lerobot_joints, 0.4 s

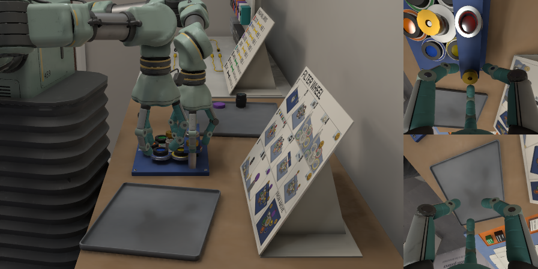R joints 120 54 -116 109 -105 101 -114, 457 -301 158, 0 0 -100, 69 -73 0, 46, tips 0 -31 146, 27 16 147, -27 15 146. L joints 101 2 -104 84 -106 93 93, 484 -66 79, 0 0 -100, 76 65 0, 52, tips 0 34 146, 29 -17 146, -29 -17 147. Torso joints 335. Base. Camera 753 -1381 573, -17 93 -33, 98 19 1
{"right_j1.pos": 120.5, "right_j2.pos": 53.5, "right_j3.pos": -116.1, "right_j4.pos": 108.7, "right_j5.pos": -104.7, "right_j6.pos": 100.6, "right_j7.pos": -114.2, "right_grip.pos": 32, "right_thumb_x.pos": 0.0, "right_thumb_y.pos": -30.5, "right_thumb_z.pos": 146.1, "right_index_x.pos": 27.1, "right_index_y.pos": 15.9, "right_index_z.pos": 147.0, "right_middle_x.pos": -26.9, "right_middle_y.pos": 15.1, "right_middle_z.pos": 146.1, "left_j1.pos": 100.7, "left_j2.pos": 1.8, "left_j3.pos": -103.9, "left_j4.pos": 84.2, "left_j5.pos": -105.7, "left_j6.pos": 92.9, "left_j7.pos": 92.7, "left_grip.pos": 36, "left_thumb_x.pos": 0.0, "left_thumb_y.pos": 34.0, "left_thumb_z.pos": 146.3, "left_index_x.pos": 28.9, "left_index_y.pos": -16.9, "left_index_z.pos": 146.5, "left_middle_x.pos": -29.2, "left_middle_y.pos": -17.0, "left_middle_z.pos": 146.5, "t1.pos": 335.2, "forward.pos": 0.0, "left.pos": 0.0, "turn_left.pos": 0.0}

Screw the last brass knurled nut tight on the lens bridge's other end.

{"right_j1.pos": 120.5, "right_j2.pos": 53.5, "right_j3.pos": -116.1, "right_j4.pos": 108.6, "right_j5.pos": -104.7, "right_j6.pos": 100.6, "right_j7.pos": -114.3, "right_grip.pos": 32, "right_thumb_x.pos": 0.0, "right_thumb_y.pos": -29.9, "right_thumb_z.pos": 146.1, "right_index_x.pos": 27.0, "right_index_y.pos": 15.9, "right_index_z.pos": 147.0, "right_middle_x.pos": -26.5, "right_middle_y.pos": 14.9, "right_middle_z.pos": 146.0, "left_j1.pos": 97.1, "left_j2.pos": 2.4, "left_j3.pos": -98.8, "left_j4.pos": 83.9, "left_j5.pos": -112.5, "left_j6.pos": 99.1, "left_j7.pos": 152.4, "left_grip.pos": 36, "left_thumb_x.pos": 0.0, "left_thumb_y.pos": 34.3, "left_thumb_z.pos": 146.4, "left_index_x.pos": 29.3, "left_index_y.pos": -16.3, "left_index_z.pos": 146.3, "left_middle_x.pos": -29.0, "left_middle_y.pos": -16.8, "left_middle_z.pos": 146.5, "t1.pos": 335.1, "forward.pos": 0.0, "left.pos": 0.1, "turn_left.pos": 0.0}
